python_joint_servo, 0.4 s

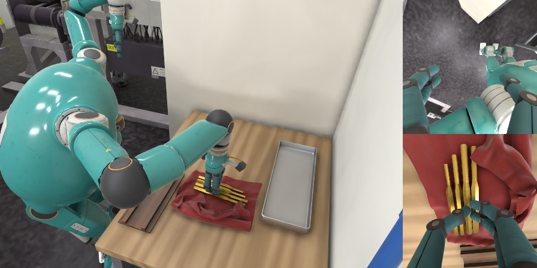R joints 109 103 -79 120 -76 84 -9, 420 -359 911, 0 0 -100, -64 -77 0, 0, tips 0 -7 146, 12 8 146, -12 7 146. L joints 103 128 -28 134 -30 112 -39, 197 328 1101, -10 -1 -99, -1 -100 1, 106, tips 0 62 145, 12 -61 146, -12 -61 146. Torso joints 385. Base. Camera 208 -950 1583, 21 77 -60, 97 -26 1
right.servo_j([1.896, 1.803, -1.370, 2.099, -1.332, 1.470, -0.152])
right.gripper.move(0.000)
right.move_thumb(0.000, -0.007, 0.146)
right.move_index(0.012, 0.008, 0.146)
right.move_middle(-0.012, 0.007, 0.146)
left.servo_j([1.797, 2.241, -0.481, 2.331, -0.525, 1.962, -0.681])
left.gripper.move(0.106)
left.move_thumb(0.000, 0.062, 0.145)
left.move_index(0.012, -0.061, 0.146)
left.move_middle(-0.012, -0.061, 0.146)
torso.move(0.385)
base.move(0.000, 0.000, 0.000)

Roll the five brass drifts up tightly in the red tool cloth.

right.servo_j([1.923, 1.793, -1.341, 2.085, -1.305, 1.519, -0.153])
right.move_thumb(0.000, -0.002, 0.143)
right.move_index(0.012, 0.005, 0.144)
right.move_middle(-0.012, 0.004, 0.144)
left.servo_j([1.798, 2.242, -0.483, 2.331, -0.526, 1.962, -0.682])
left.gripper.move(0.107)
left.move_thumb(0.000, 0.063, 0.145)
left.move_index(0.012, -0.061, 0.147)
